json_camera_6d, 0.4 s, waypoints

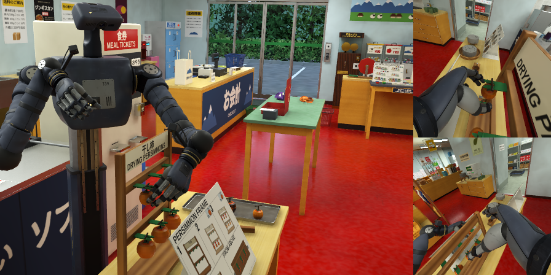R -341 -88 1271, 76 64 12, 1 17 -98, 96, tips 15 -12 123, 21 106 124, 4 106 125, -13 107 122, -28 104 102. L -155 168 1229, -72 68 15, -10 -31 95, 53, tips 15 -13 124, 24 -81 126, 6 -81 125, -10 -41 64, -22 -40 58. Base. Camera 771, 3 -97 -25
{"right": {"position": [-0.341, -0.088, 1.271], "rotation": [0.647, -0.752, -0.130, 0.006, 0.175, -0.985], "gripper": 0.096, "thumb": [0.015, -0.012, 0.123], "index": [0.021, 0.106, 0.124], "middle": [0.004, 0.106, 0.125], "ring": [-0.013, 0.107, 0.122], "little": [-0.028, 0.104, 0.102]}, "left": {"position": [-0.155, 0.168, 1.229], "rotation": [-0.686, -0.667, -0.291, -0.099, -0.310, 0.946], "gripper": 0.053, "thumb": [0.015, -0.013, 0.124], "index": [0.024, -0.081, 0.126], "middle": [0.006, -0.081, 0.125], "ring": [-0.010, -0.041, 0.064], "little": [-0.022, -0.040, 0.058]}, "base": [0.000, 0.000, 0.000]}

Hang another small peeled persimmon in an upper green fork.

{"right": {"position": [-0.340, -0.088, 1.271], "rotation": [0.647, -0.752, -0.129, 0.005, 0.174, -0.985], "gripper": 0.096, "thumb": [0.015, -0.012, 0.123], "index": [0.021, 0.106, 0.124], "middle": [0.004, 0.106, 0.125], "ring": [-0.013, 0.107, 0.122], "little": [-0.028, 0.104, 0.102]}, "left": {"position": [-0.082, 0.140, 1.281], "rotation": [-0.653, -0.633, -0.417, -0.275, -0.315, 0.909], "gripper": 0.055, "thumb": [0.015, -0.011, 0.124], "index": [0.024, -0.083, 0.126], "middle": [0.006, -0.083, 0.125], "ring": [-0.010, -0.040, 0.066], "little": [-0.022, -0.040, 0.060]}, "base": [0.000, 0.000, 0.000]}
